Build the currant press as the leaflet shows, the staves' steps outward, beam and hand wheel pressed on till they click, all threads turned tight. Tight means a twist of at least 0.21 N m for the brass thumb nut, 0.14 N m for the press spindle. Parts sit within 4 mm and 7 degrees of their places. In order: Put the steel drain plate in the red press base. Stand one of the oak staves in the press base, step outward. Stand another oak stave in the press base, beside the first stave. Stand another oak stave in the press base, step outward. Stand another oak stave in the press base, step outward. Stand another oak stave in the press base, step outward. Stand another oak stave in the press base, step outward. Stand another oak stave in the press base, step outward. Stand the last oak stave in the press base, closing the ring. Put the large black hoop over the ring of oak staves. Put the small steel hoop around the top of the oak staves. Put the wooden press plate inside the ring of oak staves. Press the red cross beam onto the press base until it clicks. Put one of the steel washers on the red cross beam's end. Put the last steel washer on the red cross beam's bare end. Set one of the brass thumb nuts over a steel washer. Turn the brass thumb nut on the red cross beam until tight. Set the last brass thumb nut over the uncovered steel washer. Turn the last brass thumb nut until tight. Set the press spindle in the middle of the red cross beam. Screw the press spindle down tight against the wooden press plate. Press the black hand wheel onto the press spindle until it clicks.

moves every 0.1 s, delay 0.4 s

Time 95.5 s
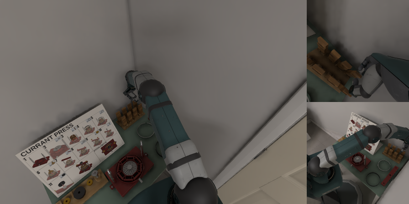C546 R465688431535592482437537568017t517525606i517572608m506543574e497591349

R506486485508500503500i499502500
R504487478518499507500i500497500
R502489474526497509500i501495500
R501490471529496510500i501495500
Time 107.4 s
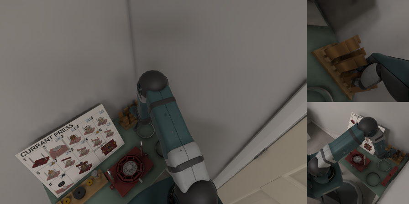C546 R470702413513589544431476569010t515533624i521557625m504558625e498578344

Rt500498500i500502500m500502500
Rt500496500i500505500m500505500
Rt500494500i500509500m500509500
Ri500508500
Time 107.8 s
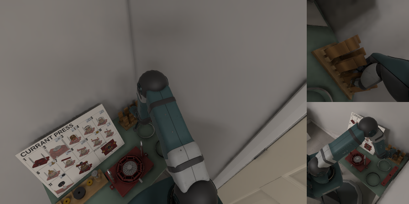C546 R470702413513589544431476568010t515532624i521557625m504558625e498578344

Rt500497500
hold
hold
hold
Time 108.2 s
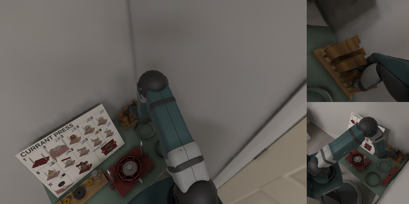C546 R470702413513589544431476568022t515527624i521564625m504565625e498578344

R500497500
R500493500
R500486500
R500479500
R500473500
R500468500
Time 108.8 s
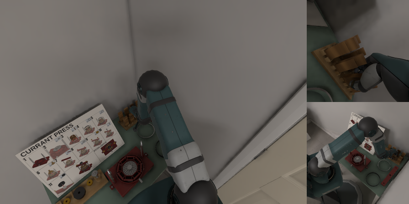C546 R470702413513589544431476568027t515526624i521567625m504568625e498577343

R500467500
R500469500
R500476500
R500484500
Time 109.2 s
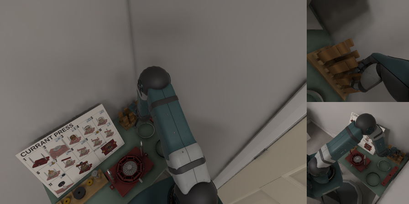C546 R470694413513589544431476568027t515526624i521567625m504568625e499571340

R500492501
R500497501
hold
hold
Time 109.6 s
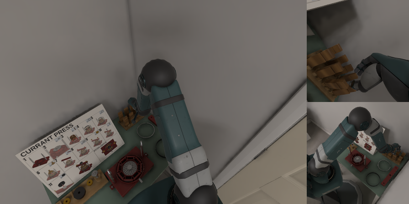C546 R470681413513589544431476568027t515526624i521567625m504568625e502562334

Rt500499500i500503501
Rt500491502i499512503m500493496
Rt500478502i497525502m501479477
Rt500468500i495532499m502477461
Rt500471497i495526496m501487460
Ri497515496m501496472
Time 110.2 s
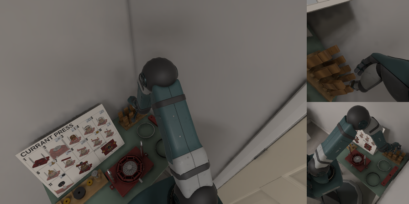C546 R470679413513589544431476568027t515526624i521568625m504568625e502560333

Rm501500488
Rm501499495
hold
Rt500501501i500498501
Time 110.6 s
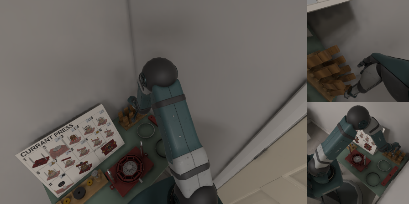C546 R470679413513589544431476568061t515496625i516600625m505544588e502560333

Rt500515501i500482499
Rt501516500i500482498
Rt501512500i500486495
Rt501506501i501487484
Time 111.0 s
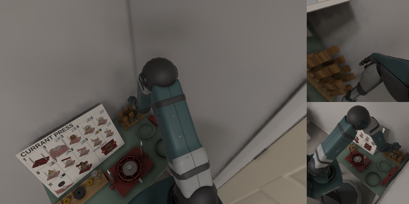C546 R470679413513589544431476568071t515488623i515606623m507544575e502560333

Rt500501499i501489486
Rt500499497i501490489
Rt500504494i501493497
Rt500509486
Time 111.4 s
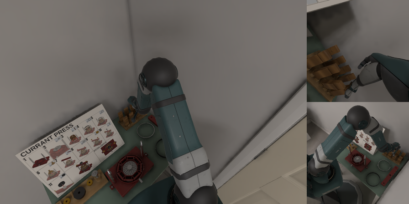C546 R470679413513589544431476568046t515504627i515586621m507544575e502560333

Rt500511483
Rt500510487
Rt501509493
Rt499499501i500498499m500500499
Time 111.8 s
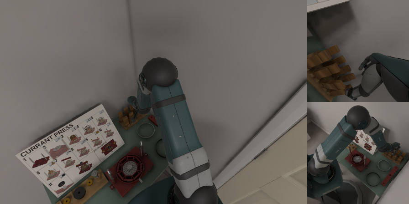C546 R470679413513589544431476568037t516507622i517573608m507544575e502560333

Rt500501500i500496498m500500497
Rt501503499i500501500m499500500
Rt501502498i500500501
Rt500504498i500498500m500500499
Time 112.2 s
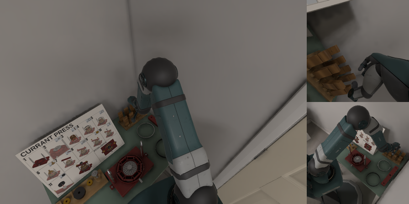C546 R470679413513589544431476568023t516519607i517571608m507544575e502560333

Rt500502500i500501500m500500501
hold
Rm500500501
hold
hold
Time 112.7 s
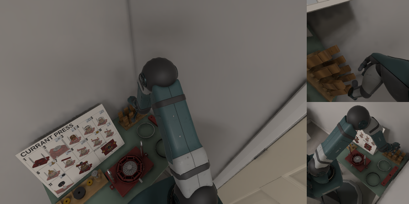C546 R470679413513589544431476568020t517521606i517569608m506544574e502560333

R500502507494501498500
R499505518484502495500
R498507529475503492500
R498508536469504489500
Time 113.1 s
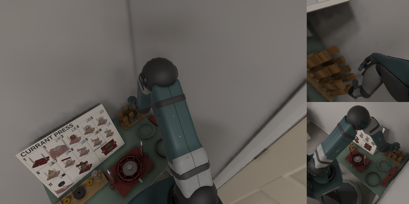C546 R470679413513589544431476568019t517523607i517571607m506544574e502560333

R498508535468504489500
R499507531471504490500
R499505524478503493500
R499503515486502495500
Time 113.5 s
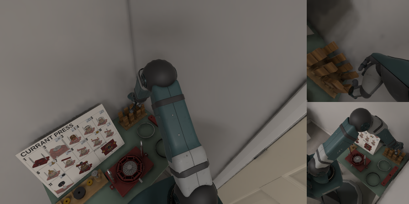C546 R470682421522596519432500574019t517523607i517571607m506544574e502563335

R500503508492501497500
R500504505495500498500
R500504503
hold
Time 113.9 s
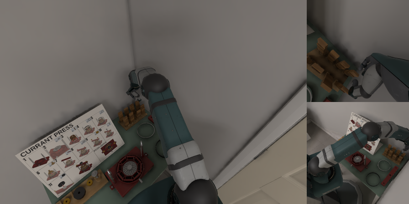C546 R470685431534592482438536570019t517523607i517571607m506544574e500583347

R500500500
hold
hold
hold
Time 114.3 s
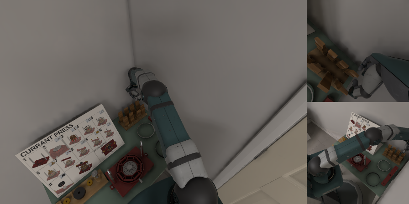C546 R470686432536590476440542567019t517523607i517571607m506544574e499594350

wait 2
R498511500500499500500
R497521500500498500500
R497528500500498500500
R499528501
R500524500
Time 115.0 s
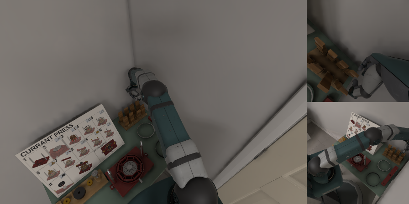C546 R470686432536590476440542568019t517523607i517571607m506544574e499593351

R500518500
R500509500
hold
hold
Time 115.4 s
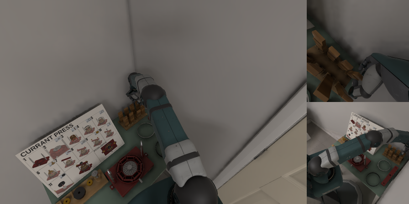C546 R469696433537590477438542566019t517523607i517571607m506544574e498601352

R500500500t501505500i500495501
hold
Ri501495500
Ri501494500
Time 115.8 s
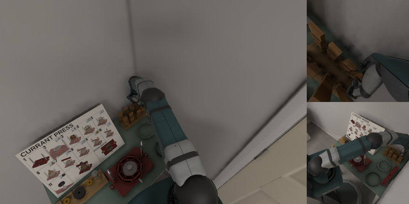C546 R469701433537590477438542566019t517523607i517571607m506544574e498604353

Rt500497500i501494500
Ri500495500
Ri500494499
Ri501494500
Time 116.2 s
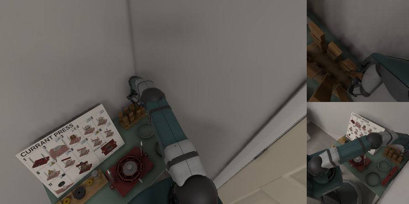C546 R469701433537590477438542566013t517527607i517566608m506544574e498604353

Ri501495500
Ri501495500
Rt500502499i500499499
Rt500504499i500498498m500500498
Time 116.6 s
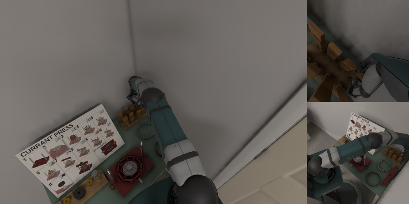C546 R469701433537590477438542566012t517524607i518560608m506543574e498604353

Rm500500497
R499500501t500503499i501496498m500500497
Rm500500497
R499500501m500500497
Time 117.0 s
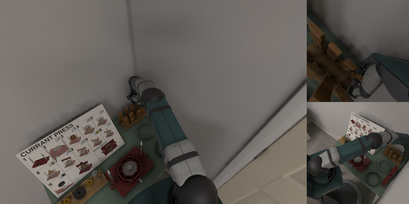C546 R469701433537590477438542566011t517524607i519556609m506543574e498604353

R500500500m500500497
hold
Rm500500497
hold
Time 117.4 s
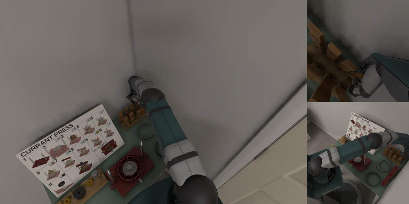C546 R469701433537590477438542566009t518526607i519556608m506544571e498605353

hold
R500495500
R500489500
R500481500
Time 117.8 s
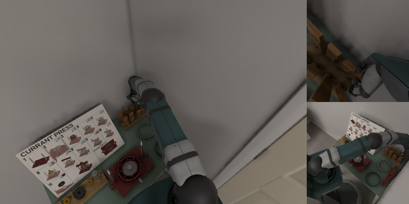C546 R468701433537590477438542566009t518526607i519556608m506544568e497605353

R501474500
R500461500
R500451499t500503499i500497499
R498446494499504501500
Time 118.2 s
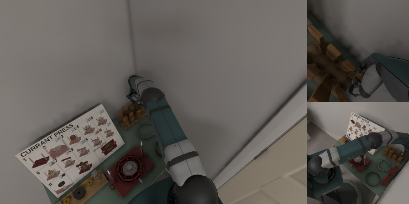C546 R468699433537590477438542566009t518526607i519556608m506544566e498603352

R496450487498511502500
R492464474496522504500t500504501i500499502m500500508
R489481461494531506500t500504501
R488496454493536506500t500504501i500500501m500500507
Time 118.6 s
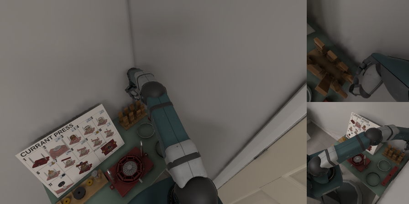C546 R468684433537590477438542566005t517528606i520552606m506544566e498593350

R489504457494533505500t500505500
R493505475496519503500t500505500
Rt500505500
Rt500505500
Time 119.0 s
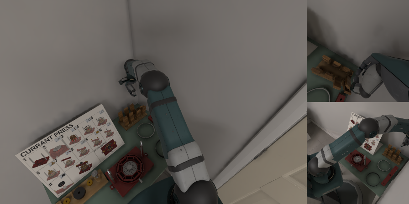C546 R465669422523591464457542580000t517532606i519551608m506543572e499576343

Rt500505500
R500499500500500500500t500500499
Rt500502498i500497498m500500499
R502502501500499500500m500500498
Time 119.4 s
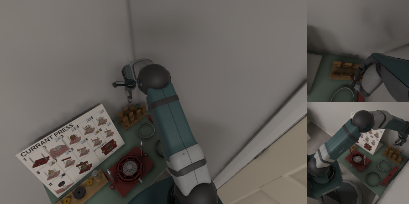C546 R461670411506589455480545587000t518537607i519551608m506543574e499569338

R508512506501496499500t501499499i500502499
R516523512502492498500t500492500i499510500m500501500
R523531517503488498500t500488501i498515501m500500502
R526535518503486497500t499488502i498514501
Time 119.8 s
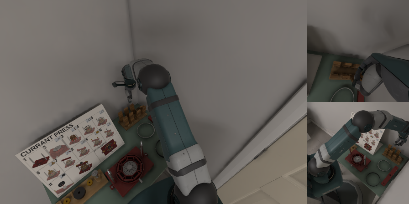C546 R461670411506589455480546587000t517539606i519552608m506543574e498569338

R522530515503488498500t500493501i499508500
R517524511502491498500t500497500
R511515507502495499500
R507510505501497499500
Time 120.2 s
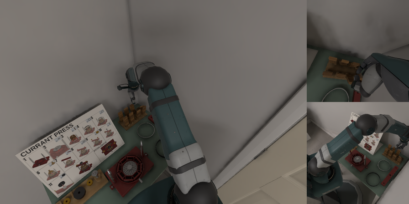C546 R467678415513590458472544585003t517533606i518560607m506544573e500574342

R503507503
R502507502500499500500
R501505500
hold
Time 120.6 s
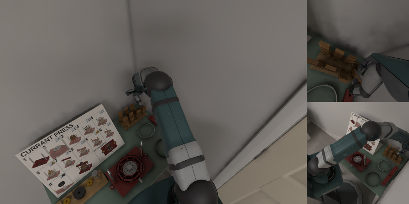C546 R475688420521590463462543582014t517526607i517567607m506543574e502581347

hold
hold
hold
hold
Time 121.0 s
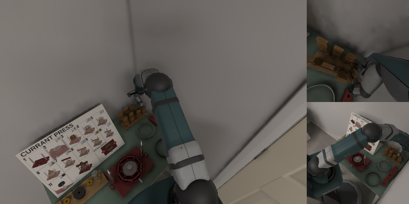C546 R476691421522590463460543581014t517526607i517567607m506543574e502583348

hold
R500505500
R500510500
R500512499
R500511500
R500510499
R500508500
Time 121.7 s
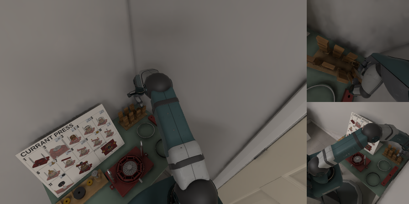C546 R476693421522590463460543581014t517526607i517567607m506543574e502583348

R500505500
R500502501
R499499502
R498497504t500501499
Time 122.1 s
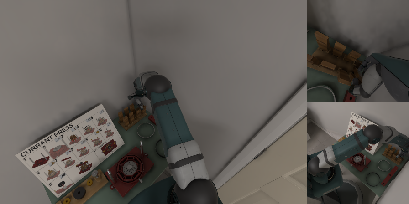C546 R476697421522590463461543581014t517526607i517567607m506543574e502586349

R497497505t500503499i500498499m500500498
R498497504t500503500i500497500m499500500
R498497505t500502500i500498500m500500499
R498498506t500502500i500498500m500500497
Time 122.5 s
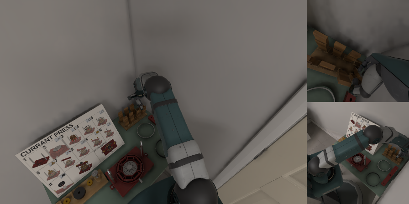C546 R475698421522590463460543581014t517526607i517567607m506543574e502587350

R499499507t500499500i500499500m500500501
R501500508t500501499i500498499m500500499
R502501508t500499500i500499500m500500502
R501501507t500502499i500498499m500500499
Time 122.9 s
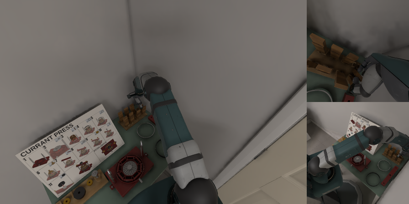C546 R474696424522590463460543581010t517529606i517565607m506543573e501589350

R500500505501499500500t500500501i500500501m500500502
R500500504t500502500i500498500m500500499
R500500502500500500500t500500501i500500501m500501501
Rt500503499i500497499m500501499
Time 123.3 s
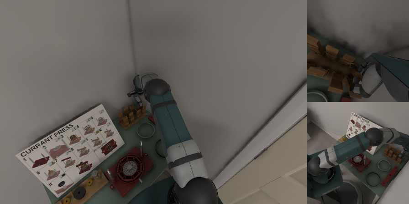C546 R475696427522590463461543581009t517530606i518564607m506543573e501592351

Rt500501500i500499500m500500501
R500499500t500502499i500497499m500500499
Rt501500500i500499500m500500501
Rt500502499i500498499m500500499
